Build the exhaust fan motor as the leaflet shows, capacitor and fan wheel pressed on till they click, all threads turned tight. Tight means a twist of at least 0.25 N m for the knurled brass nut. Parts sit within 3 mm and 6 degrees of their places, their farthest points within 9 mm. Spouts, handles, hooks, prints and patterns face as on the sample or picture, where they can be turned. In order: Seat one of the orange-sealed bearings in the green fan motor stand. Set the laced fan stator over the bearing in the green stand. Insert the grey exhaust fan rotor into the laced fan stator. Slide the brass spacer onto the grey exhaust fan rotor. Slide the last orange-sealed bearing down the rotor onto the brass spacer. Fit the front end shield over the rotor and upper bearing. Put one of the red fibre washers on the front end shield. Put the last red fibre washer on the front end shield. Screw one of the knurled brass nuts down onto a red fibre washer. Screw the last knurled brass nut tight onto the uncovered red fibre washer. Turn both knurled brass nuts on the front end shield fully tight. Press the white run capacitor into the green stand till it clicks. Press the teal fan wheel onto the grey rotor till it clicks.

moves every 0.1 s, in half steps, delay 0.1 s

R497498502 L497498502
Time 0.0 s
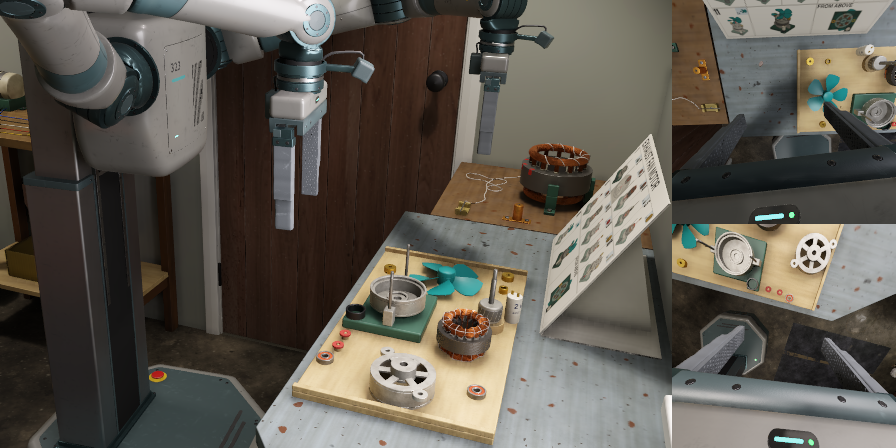C523 R490595488500600500478500403128e415512450 L576595583500600500478500402128e533536656

B502497495
B508488482
B515476465
B520465451
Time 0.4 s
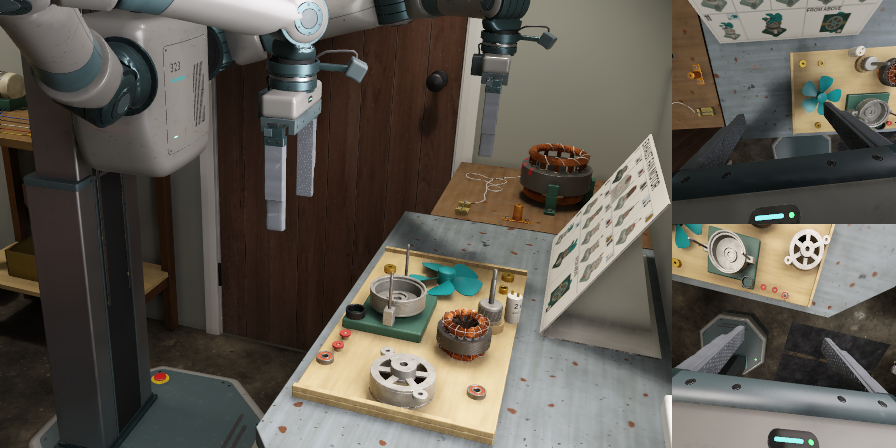C523 R486594483500600499474499403128e412512448 L577595574500600499475499403128e535536650

R499506487 B524457441
L496498493 B526454436
R496496502 B525455436
B522460442
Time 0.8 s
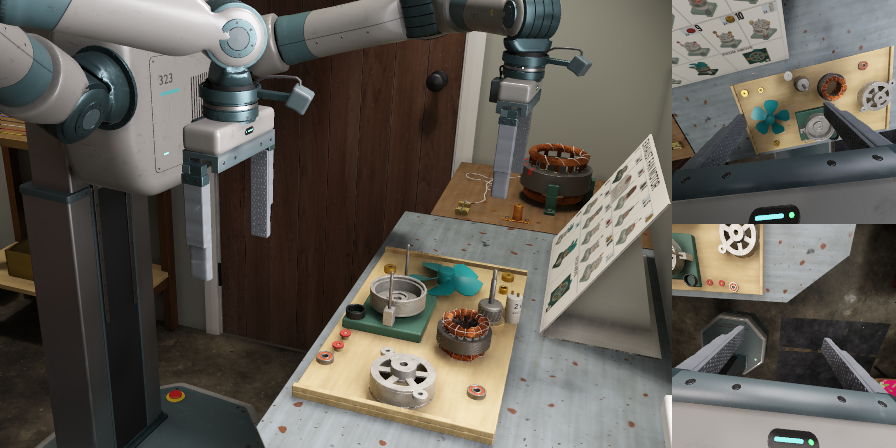C523 R468596445500600501457500410128e390512428 L573596519500600500457500410128e546536606

B518468453
B513478468
B506490485
hold
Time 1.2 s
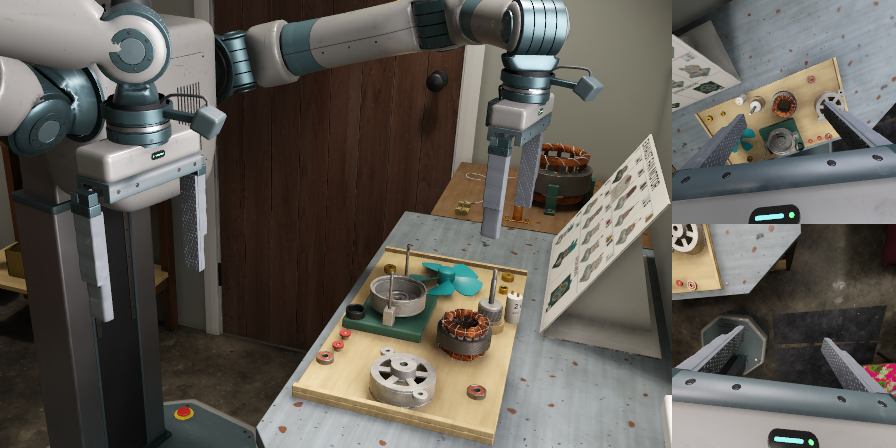C523 R451596424500600501446501416128e369511415 L565595483500600501446501416128e549535570

hold
hold
hold
hold
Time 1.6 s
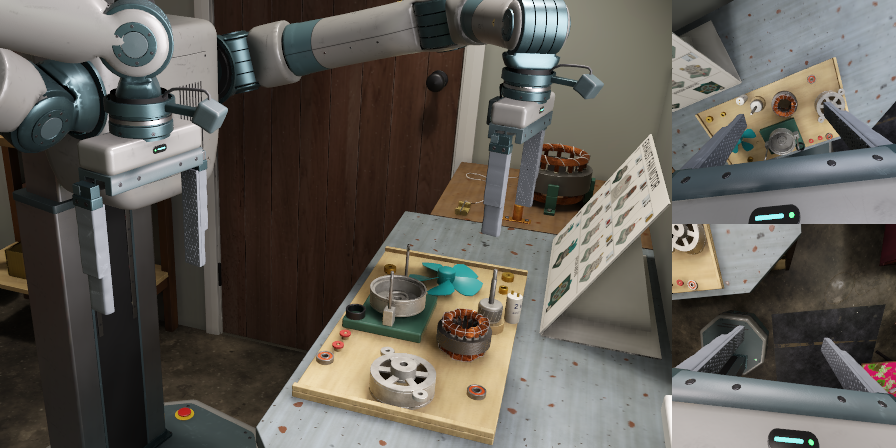C523 R452595426500600500446500416128e368511415 L565595486500600500446500416128e549536569

hold
hold
hold
hold
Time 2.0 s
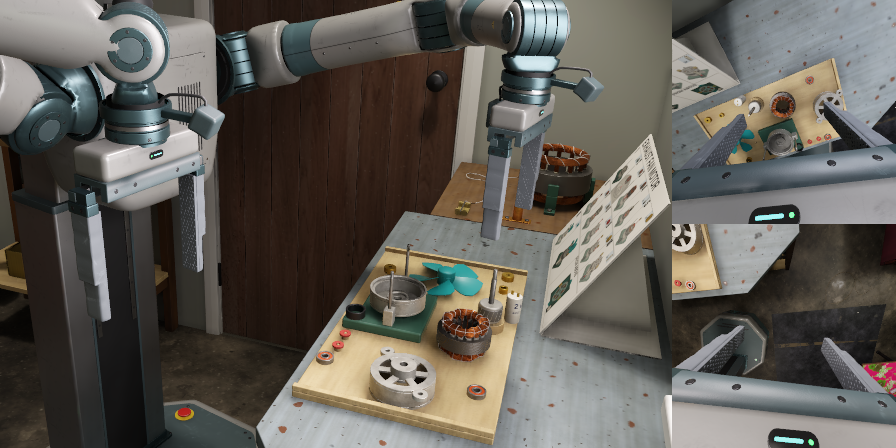C523 R451595425500600500446500416128e368512415 L565595484500600500446500416128e549536568

hold
hold
L494522494500498500500
L492548486500496500460
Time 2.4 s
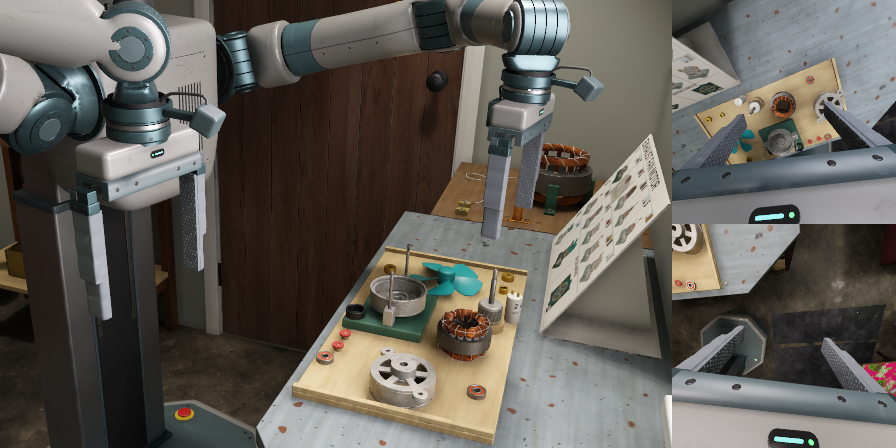C523 R452595425500600500446500416128e368512415 L565595484500600500446500416128e549536568

L487584471500484500460
L482608461500474500460
L479626454500464500460
L479634451500460500471
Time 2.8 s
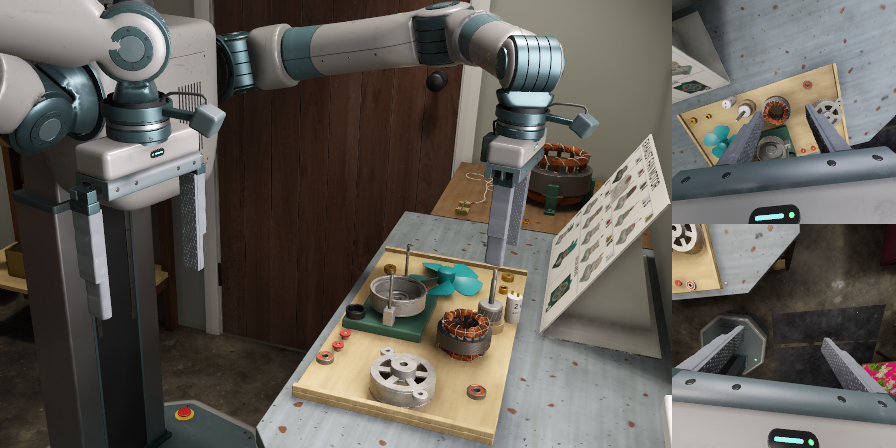C523 R452595425500600500446500416128e368512415 L563609479500600501454500411055e549541564

L479636451498458499500
L477636450498458499500
L477634450498460499500
L479628451498464499500
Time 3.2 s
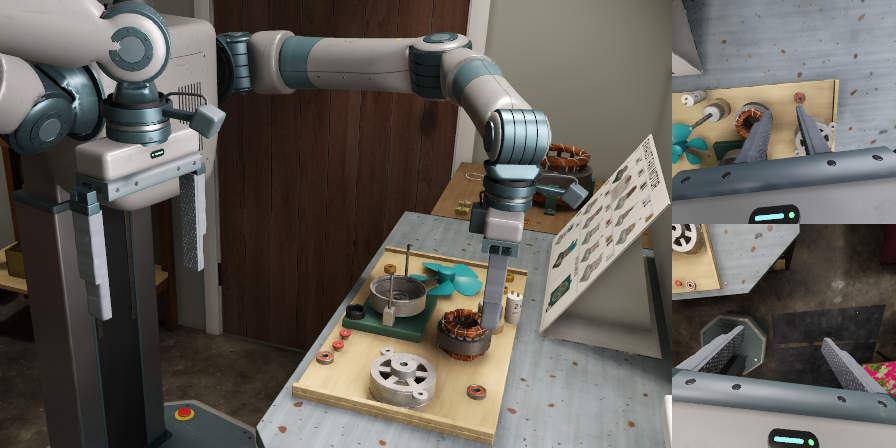C523 R452595425500600500446500416128e368512415 L560631471500600501476501403041e547554556

L483608459498474499500
L486582470498484499500
L492548483
hold
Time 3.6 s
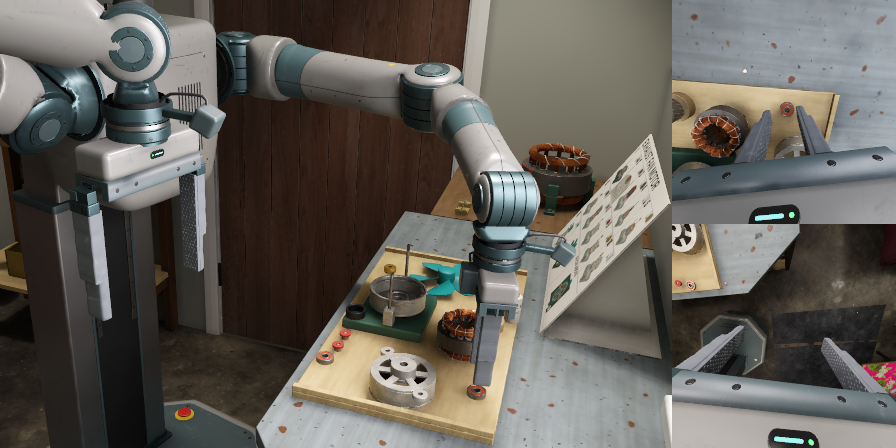C523 R452595425500600500446500416128e368512415 L557648464500600501490501401041e543565547

hold
hold
hold
hold
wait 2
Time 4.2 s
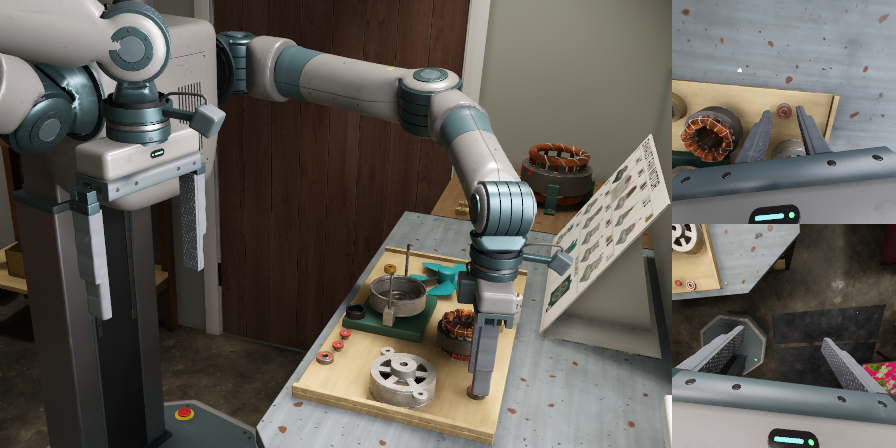C523 R452595425500600500446500416128e368512415 L557650463500600500491500400041e542567546

L499496506
hold
hold
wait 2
L499514502
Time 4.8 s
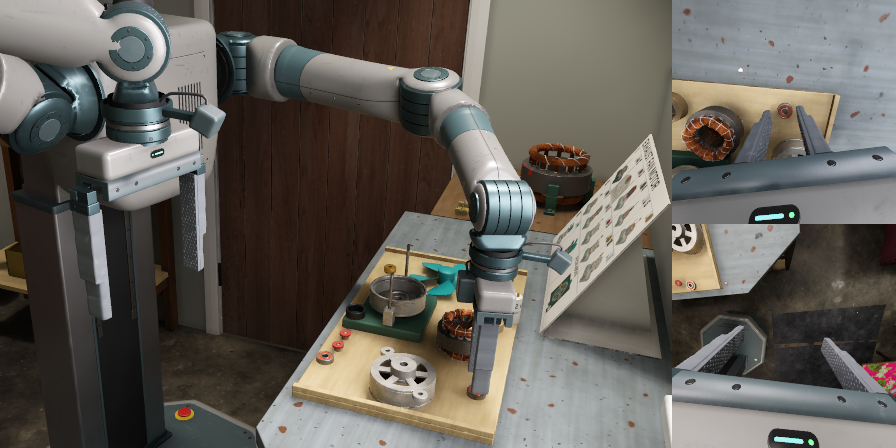C523 R452595425500600500446500416128e368512415 L557650464500600500490500400041e542567547

L499528502
L499530502
L500520500
L499510502
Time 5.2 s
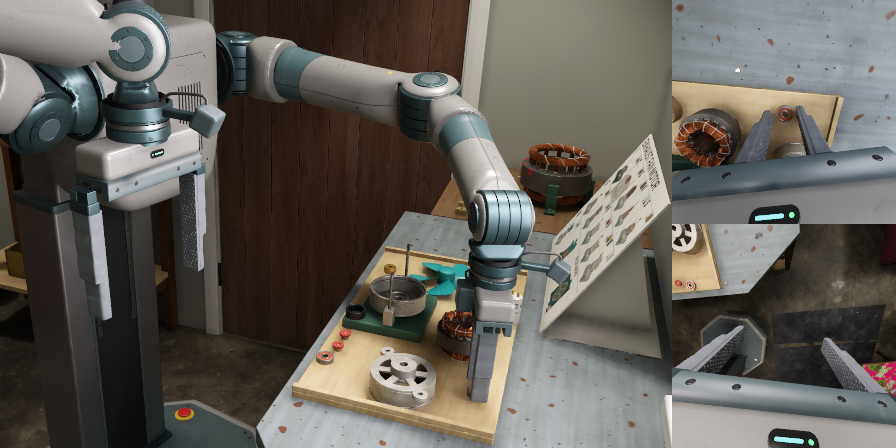C523 R452595425500600500446500416128e368512415 L557653464500600500491500400041e542569546

hold
hold
hold
L501498503500500500460
hold
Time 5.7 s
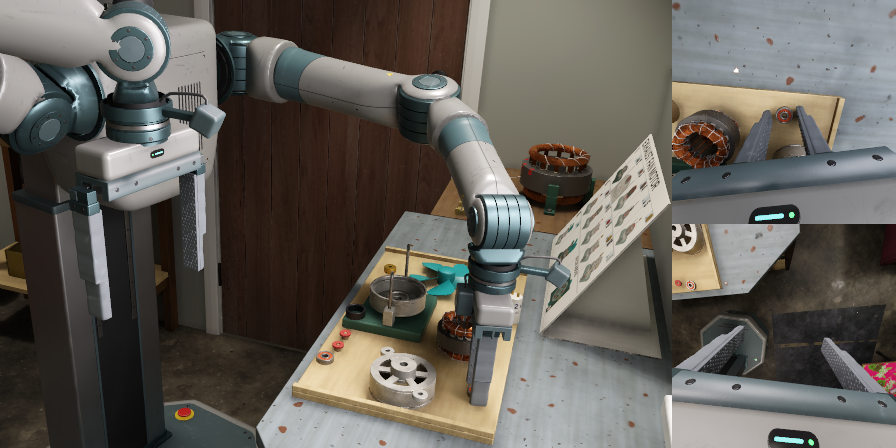C523 R452595425500600500446500416128e368512415 L557655464500600500491500400041e542570546

hold
hold
L498494503
L497474505
L495448511500498500500e506464509
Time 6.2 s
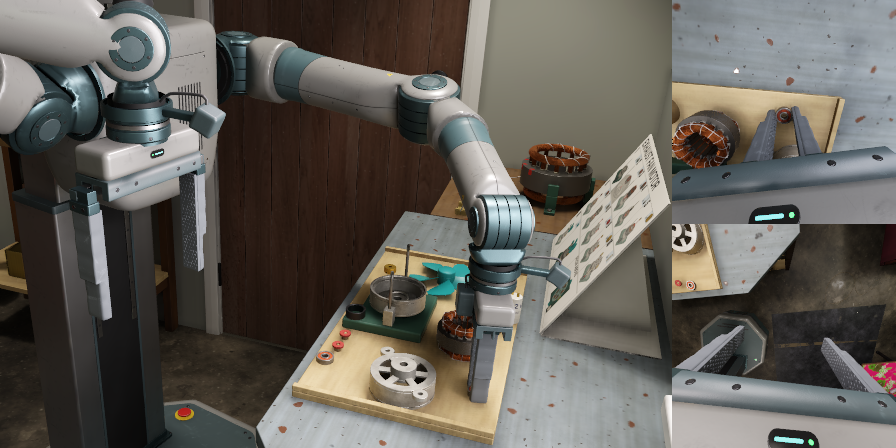C523 R452595425500600500446500416128e368512415 L557655464500600500491500400026e541570546

L485422531499490502500
L475406555499480502500
L461412584499470502500
L451428609501464503500
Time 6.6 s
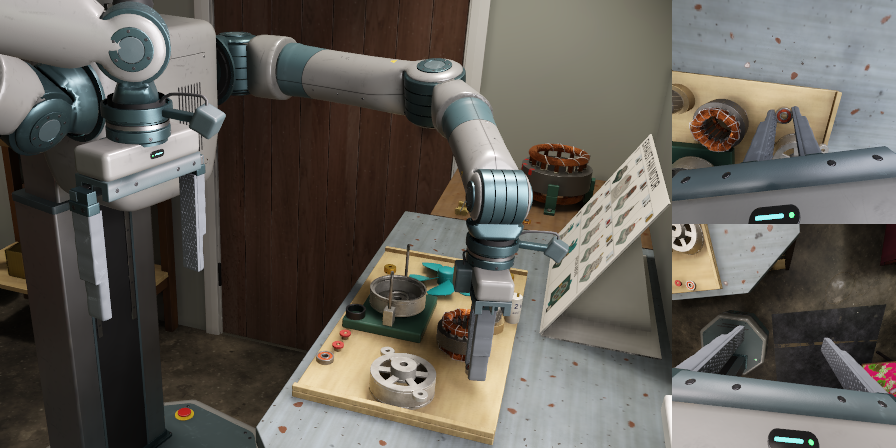C523 R452595425500600500446500416128e368512415 L555645467500600500495500400026e545562551

L442450627501462503500
L439470636501462503500
L435486641502466501500
L434498643503468502500e530476611
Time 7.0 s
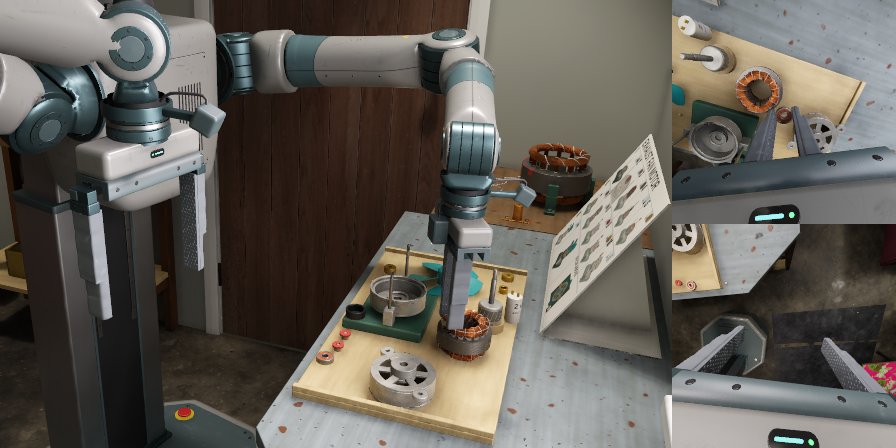C523 R452595425500600500446500416128e368512415 L547635485500600499515499401026e553553569

L436508640503474502500
L438514633502478504500
L448514614501484503500
L459512588
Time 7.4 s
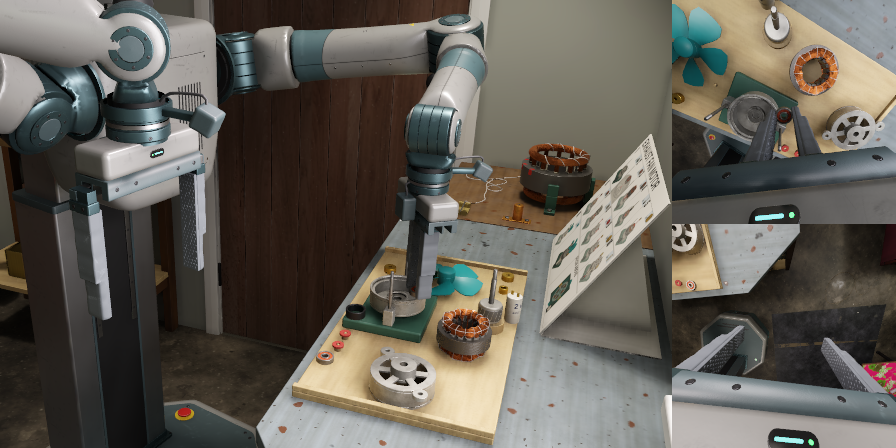C523 R451595425500600500446500416128e368512415 L537636506500600499530499405026e557549587

L474508557
hold
hold
hold
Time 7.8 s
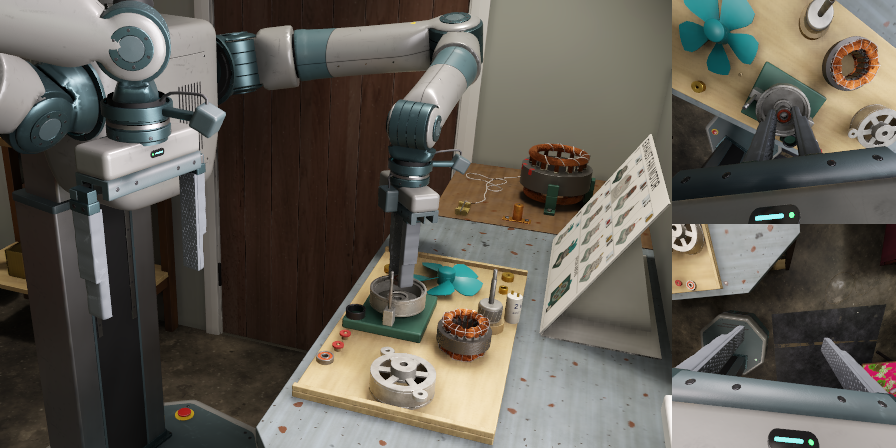C523 R452595425500600500446500416128e368512415 L532638517499600499534500406026e559550596

hold
L499506502
L497516501
L497526501
L497532501
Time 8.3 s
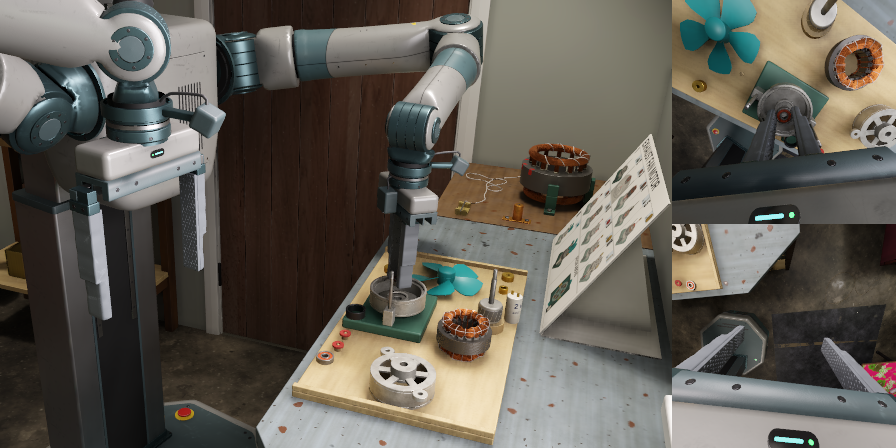C523 R452595425500600500446500416128e368512415 L532639518499600500534500406026e559551596

L499530502
L499526502500500500510
L499516502
hold
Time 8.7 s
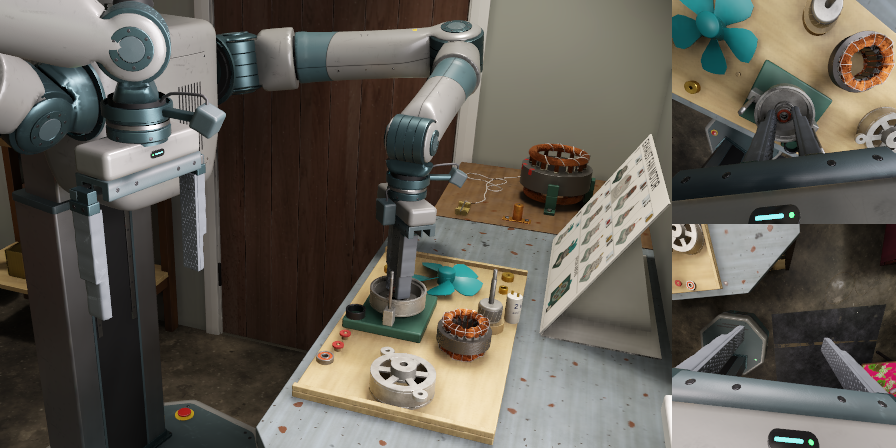C523 R452595425500600500446500416128e368512415 L532644517499600500534500406036e559554595

hold
L501498503
L501482503e498486499
L501470503e497476501
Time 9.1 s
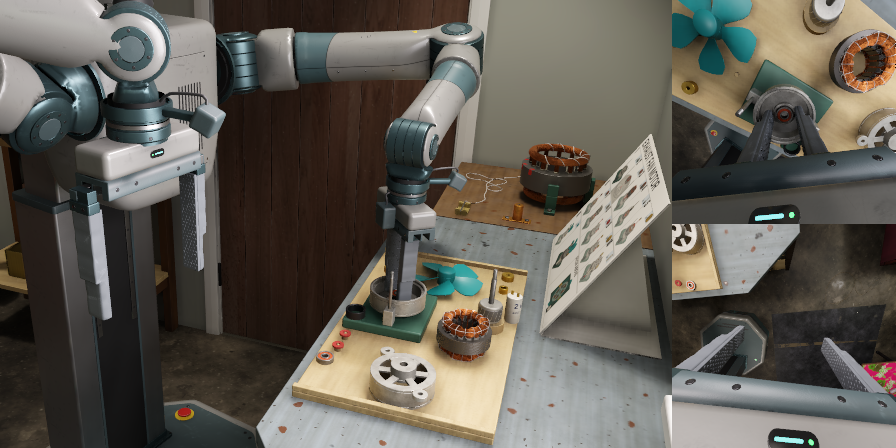C523 R452595425500600500446500416128e368512415 L532645517499600500534500406036e559554595

Le497478501
L498488503
hold
hold
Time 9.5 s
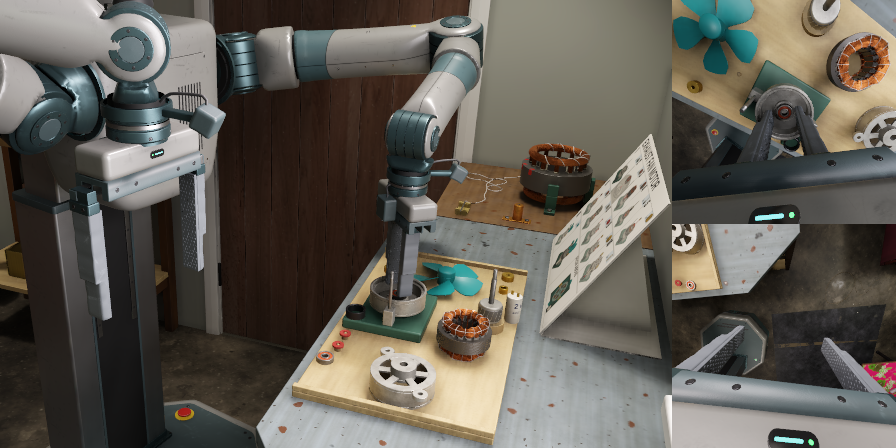C523 R451595425500600500446500416128e368512415 L532641517499600500534500406036e559551595

L499498502500500500478
L499498502
hold
hold
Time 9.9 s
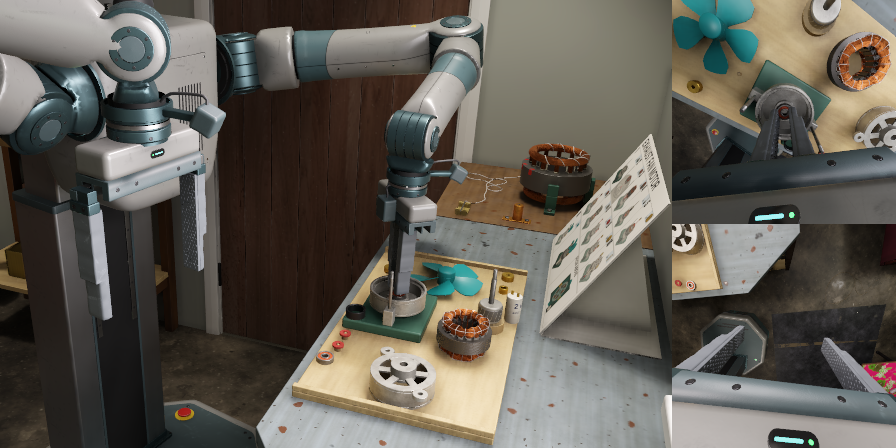C523 R452595425500600500446500416128e368512415 L532642517499600500534500406014e559551595

L501500503
L501510503
L500522504
L500530504
L500532504
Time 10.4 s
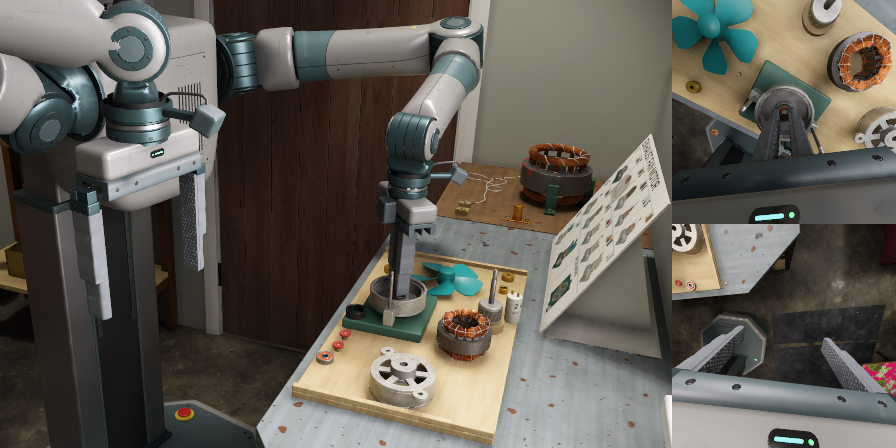C523 R452595425500600500446500416128e368512415 L532643517499600500534500406014e559552595

L500536504
L499540506
L500544507
L500546507
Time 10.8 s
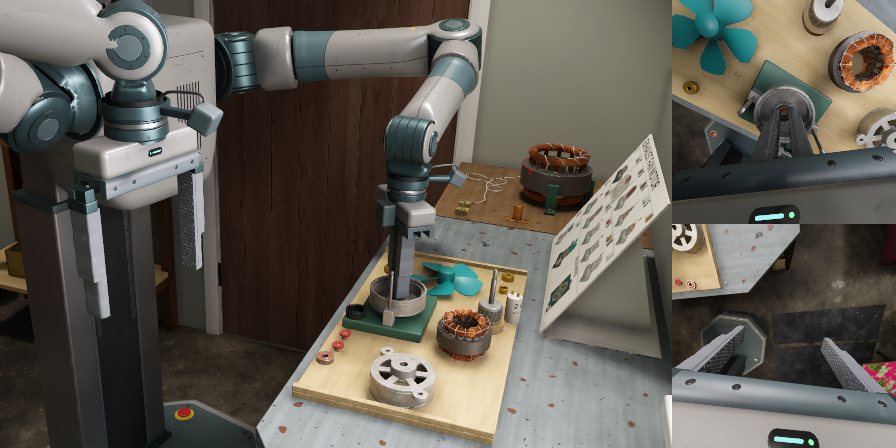C523 R451595425500600500446500416128e369512415 L532644517500600500534500406014e559553595

hold
L500548507
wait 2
L500524507
L500496507
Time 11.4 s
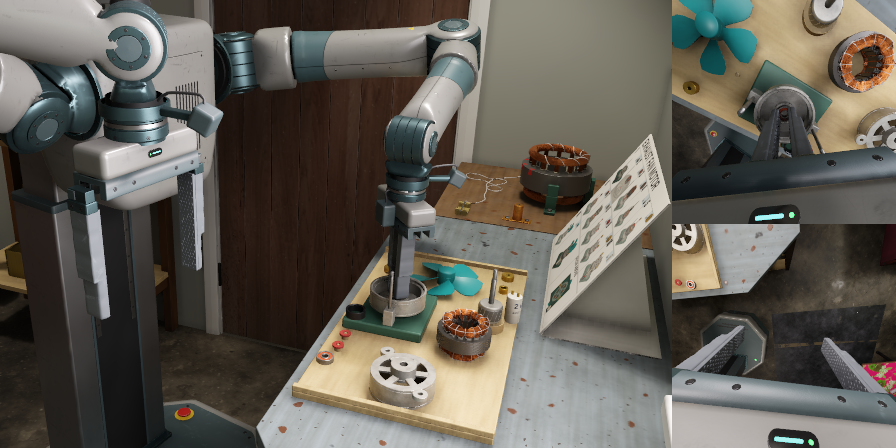C523 R451595425500600500446500416128e369512415 L532644517500600500534500406014e559553595

L501456506
L503414502500500500500
L508384491e491434504
L517386480500500500540e488434493
